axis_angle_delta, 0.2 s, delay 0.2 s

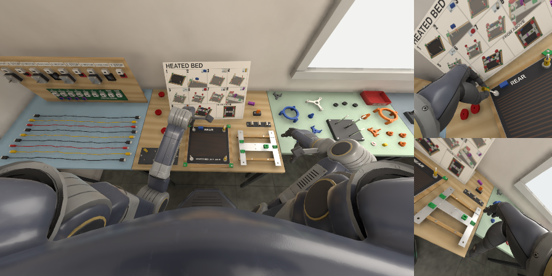R 323 -341 151, 0 0 -100, 100 0 0, 96, tips 15 -12 123, 21 106 124, 4 106 125, -13 107 122, -28 104 102. L 486 75 90, 2 1 -100, -100 2 -2, 0, tips 15 -37 125, 16 -59 126, 7 -45 64, -10 -42 58, -22 -41 52. Base. Head 0 63. Camera 95 -1 684, 45 0 -89, 0 -100 0

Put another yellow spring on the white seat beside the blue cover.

right position: 0.0 0.0 0.0
left position: 0.1 -0.2 -0.5; rotation: -0.73 -0.68 0.00 0.6; gripper: 0.0; thumb: 0.1 -0.7 -0.2; index: 0.1 0.8 -0.2; middle: 0.0 0.0 0.0; ring: 0.0 0.0 0.0; little: 0.0 0.0 0.0
head: 0.1 -0.1
